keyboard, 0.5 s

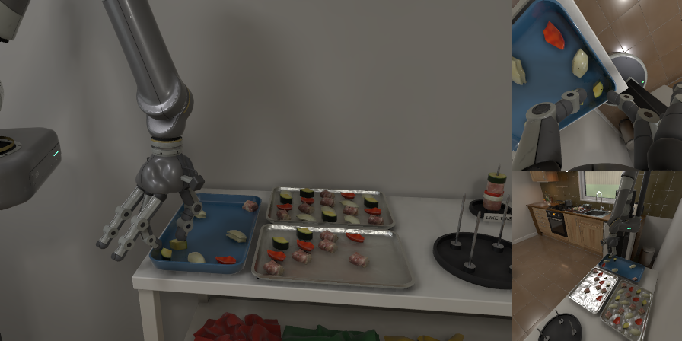R -181 427 775, -5 100 -5, -72 -7 -69, 35, tips 0 -30 176, 30 125 157, 0 28 178, -30 125 157. Base. Camera 491, 0 35 94, 100 1 0

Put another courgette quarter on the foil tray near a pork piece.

> a2 f6 x2 thumb 0 2 -1 middle 0 -2 -1
